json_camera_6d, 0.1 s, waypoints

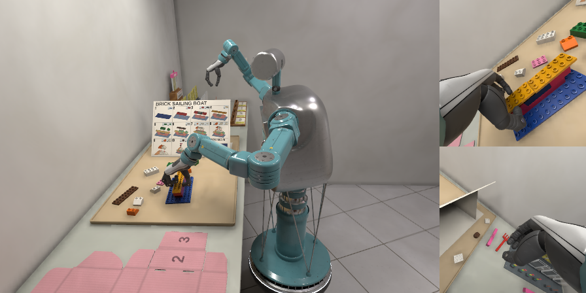R -34 -363 1585, 6 92 39, -97 -4 23, 16, tips 15 31 124, 21 63 125, 4 62 125. L -167 162 1075, 5 90 44, 100 -5 -2, 21, tips 17 -21 107, 17 -69 108, 6 -44 63. Base. Camera 617, -5 -92 -40
{"right": {"position": [-0.034, -0.363, 1.585], "rotation": [-0.223, 0.397, -0.891, -0.973, -0.038, 0.226], "gripper": 0.016, "thumb": [0.015, 0.031, 0.124], "index": [0.021, 0.063, 0.125], "middle": [0.004, 0.062, 0.125]}, "left": {"position": [-0.167, 0.162, 1.075], "rotation": [-0.003, -0.440, 0.898, 0.999, -0.048, -0.020], "gripper": 0.021, "thumb": [0.017, -0.021, 0.107], "index": [0.017, -0.069, 0.108], "middle": [0.006, -0.044, 0.063]}, "base": [0.000, 0.000, 0.000]}

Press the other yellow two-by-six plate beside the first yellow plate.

{"right": {"position": [-0.034, -0.363, 1.585], "rotation": [-0.222, 0.397, -0.891, -0.973, -0.038, 0.226], "gripper": 0.017, "thumb": [0.015, 0.031, 0.124], "index": [0.021, 0.063, 0.125], "middle": [0.004, 0.063, 0.125]}, "left": {"position": [-0.166, 0.157, 1.075], "rotation": [-0.003, -0.439, 0.898, 0.999, -0.048, -0.020], "gripper": 0.019, "thumb": [0.017, -0.025, 0.106], "index": [0.018, -0.065, 0.107], "middle": [0.006, -0.043, 0.074]}, "base": [0.000, 0.000, 0.000]}
